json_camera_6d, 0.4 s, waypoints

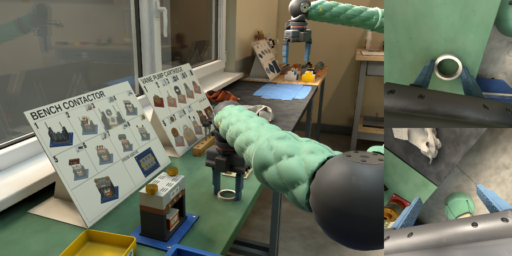R 439 -289 1542, 1 96 30, 87 -15 47, 110. L 95 173 980, 1 95 30, 85 14 -50, 52. Camera 474, -1 -95 -30
{"right": {"position": [0.439, -0.289, 1.542], "rotation": [-0.493, -0.253, 0.832, 0.870, -0.154, 0.469], "gripper": 0.110}, "left": {"position": [0.095, 0.173, 0.980], "rotation": [0.520, -0.260, 0.814, 0.854, 0.144, -0.500], "gripper": 0.052}}

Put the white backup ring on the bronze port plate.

{"right": {"position": [0.439, -0.288, 1.543], "rotation": [-0.494, -0.252, 0.832, 0.869, -0.153, 0.470], "gripper": 0.110}, "left": {"position": [0.127, 0.068, 1.071], "rotation": [0.520, -0.259, 0.814, 0.854, 0.146, -0.499], "gripper": 0.046}}
